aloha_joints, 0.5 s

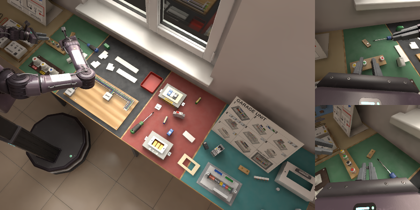R joints 59 50 -82 99 -24 -16 -106, 591 -76 133, 56 52 -65, 69 -73 1, 8. L joints 26 43 -43 108 -36 -37 -116, 556 80 136, 61 -41 -68, -56 -83 0, 24. Torso joints 807. Base. Camera -200 -992 1508, 36 12 -92, 33 -94 1
[0.452, 0.742, -0.754, 1.887, -0.634, -0.645, -2.026, 0.22, 1.034, 0.864, -1.438, 1.728, -0.423, -0.276, -1.852, 0.07, 0.807, 0.000, 0.000, 0.000]

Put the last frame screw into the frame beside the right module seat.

[0.641, 0.375, -0.957, 1.460, -0.274, -0.822, -2.133, 0.22, 0.961, 1.268, -1.438, 2.092, -0.388, -0.148, -1.940, 0.05, 0.807, 0.000, 0.000, 0.000]
